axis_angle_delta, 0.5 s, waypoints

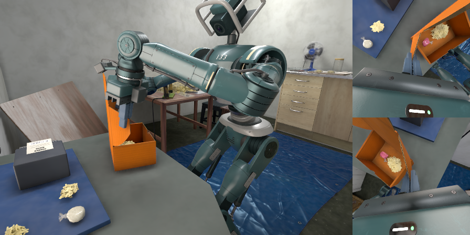R 536 -42 154, 34 38 -86, 74 -67 0, 1. L 552 223 171, 14 -19 -97, -79 -61 0, 1. Base. Camera 639 764 358, -39 -87 -31, -91 41 1

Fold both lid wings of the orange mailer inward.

right position: -1.2 2.2 0.0; rotation: -0.02 0.00 -1.00 21.6; gripper: 0.0
left position: -1.4 -1.6 0.0; rotation: -0.01 0.01 1.00 22.1; gripper: 0.0
base: 0.0 0.0 0.0
